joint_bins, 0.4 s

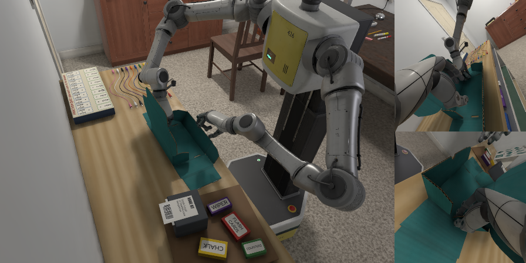R joints 65 52 -94 86 -72 35 108, 566 -143 19, 21 -13 -97, -16 97 -16, 0, tips 17 40 134, 24 54 134, 2 55 134, -11 47 60. L joints 31 59 -78 135 -11 -32 56, 432 48 127, 28 -34 -90, -43 79 -44, 42, tips 14 -22 134, 26 -80 135, 7 -80 135, -10 -43 71. Torso joints 757. Base. Camera 778 806 911, -27 -67 -69, -94 35 3

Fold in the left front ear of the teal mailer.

128 128 128 127 129 128 127 0 128 128 128 128 128 128 128 128 128 128 128 128 23 107 199 108 61 193 139 109 128 128 128 128 128 128 128 128 128 128 128 128 128 128 128 128
